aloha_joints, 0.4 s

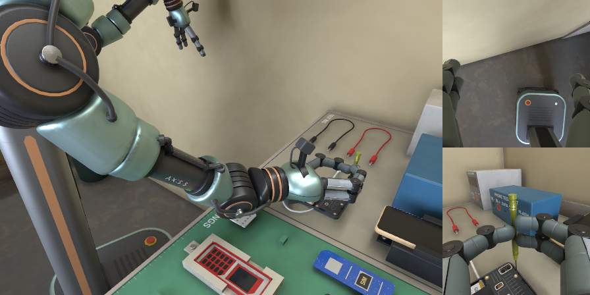R joints -39 33 88 59 42 70, 370 -508 88, 95 -31 -2, -31 -95 2, 0, tips 0 -10 130, 12 6 131, -12 6 131. L joints -4 2 129 1 -103 91, 440 241 161, 37 0 -93, 0 -100 0, 126, tips 0 75 145, 12 -74 147, -12 -74 147. Torso joints 794. Base. Camera -75 -741 398, 47 72 -51, 84 -55 0
[-0.073, 0.028, 2.256, 0.024, -1.802, 1.588, 1.00, 0.000, 0.075, 0.145, 0.012, -0.074, 0.147, -0.012, -0.074, 0.147, -0.687, 0.583, 1.543, 1.034, 0.740, 1.225, 0.00, 0.000, -0.010, 0.130, 0.012, 0.006, 0.131, -0.012, 0.006, 0.131, 0.794, 0.000, 0.000, 0.000]

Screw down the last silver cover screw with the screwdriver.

[-0.073, 0.030, 2.256, 0.025, -1.802, 1.589, 1.00, 0.000, 0.075, 0.145, 0.012, -0.074, 0.147, -0.012, -0.074, 0.147, -0.626, 0.751, 1.260, 0.343, 0.913, 1.952, 0.00, 0.000, 0.007, 0.118, 0.012, -0.011, 0.118, -0.012, -0.012, 0.115, 0.794, 0.000, 0.000, 0.000]
